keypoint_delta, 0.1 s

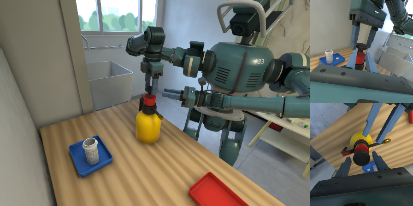R 1 260 580, 0 100 0, 39 0 -92, 63. L 68 267 562, -97 0 24, 24 0 97, 26. Base. Camera 534, 4 50 87, 100 -7 0

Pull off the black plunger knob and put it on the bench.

R500500500515500465486500535 L500500500500500500500500500 B500500500
